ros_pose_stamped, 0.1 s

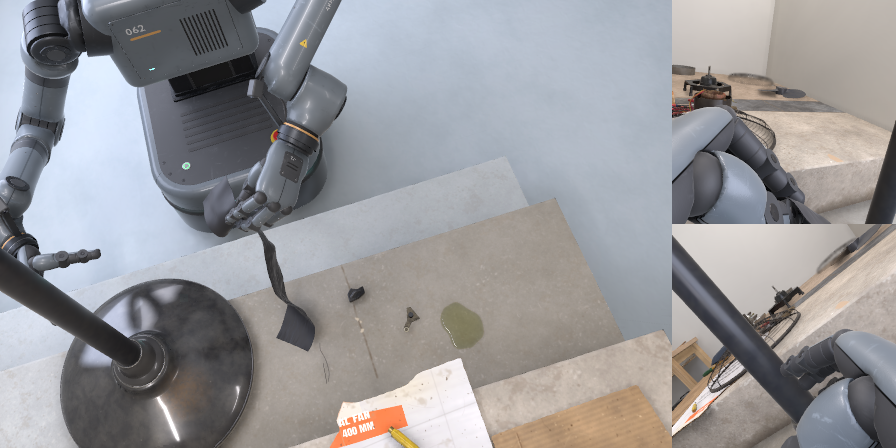R 542 -270 221, 35 92 -18, 94 -34 9, 96, tips 17 -13 122, 29 106 124, 6 107 125, -18 107 121. L 584 35 367, 9 -79 -61, -95 11 -29, 0, tips 16 -39 124, 24 -50 125, 6 -47 124, -14 -43 56. Camera 1102 163 1302, -44 1 -90, 27 95 -12
right_pose: {position: {x: 0.5422, y: -0.2695, z: 0.2212}, orientation: {x: -0.611, y: -0.463, z: -0.544, w: 0.341}}
right_gripper: {position: 0.0960}
right_thumb: {thumb_x: 0.0168, thumb_y: -0.0127, thumb_z: 0.1219}
right_index: {index_x: 0.0291, index_y: 0.1059, index_z: 0.1235}
right_middle: {middle_x: 0.0056, middle_y: 0.1070, middle_z: 0.1246}
right_ring: {ring_x: -0.0180, ring_y: 0.1068, ring_z: 0.1211}
left_pose: {position: {x: 0.5842, y: 0.0346, z: 0.3675}, orientation: {x: 0.549, y: -0.709, z: 0.378, w: 0.229}}
left_gripper: {position: 0.0000}
left_thumb: {thumb_x: 0.0159, thumb_y: -0.0387, thumb_z: 0.1240}
left_index: {index_x: 0.0237, index_y: -0.0496, index_z: 0.1247}
left_middle: {middle_x: 0.0056, middle_y: -0.0474, middle_z: 0.1242}
left_ring: {ring_x: -0.0136, ring_y: -0.0432, ring_z: 0.0561}

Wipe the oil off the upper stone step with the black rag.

right_pose: {position: {x: 0.5421, y: -0.2698, z: 0.2212}, orientation: {x: -0.611, y: -0.463, z: -0.543, w: 0.341}}
left_pose: {position: {x: 0.5771, y: 0.0437, z: 0.4047}, orientation: {x: 0.559, y: -0.701, z: 0.378, w: 0.229}}
left_thumb: {thumb_x: 0.0213, thumb_y: -0.0712, thumb_z: 0.1086}
left_index: {index_x: 0.0226, index_y: -0.0312, index_z: 0.1165}
left_middle: {middle_x: 0.0056, middle_y: -0.0338, middle_z: 0.1157}
left_ring: {ring_x: -0.0134, ring_y: -0.0427, ring_z: 0.0563}
